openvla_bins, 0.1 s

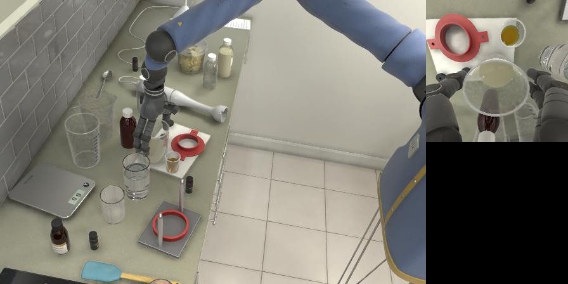R -194 -17 1534, -8 75 66, -46 56 -69, 122, tips 0 -73 176, 15 71 178, -15 71 178. Base. Camera 2022, 8 -75 -66

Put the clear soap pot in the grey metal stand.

128 128 129 128 128 128 205 128 128 128 128 128 128 128 128 128 128 128 128
